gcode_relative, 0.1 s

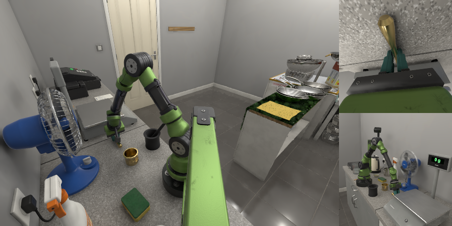R 406 -201 888, 30 -30 -91, 71 71 0, 13. Camera -7 411 1441, 13 -86 -50, -99 -15 0

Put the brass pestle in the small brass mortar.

G91 G1 X-1.0 Y0.8 Z7.7 A0.0 B0.0 C0.0 S0.4
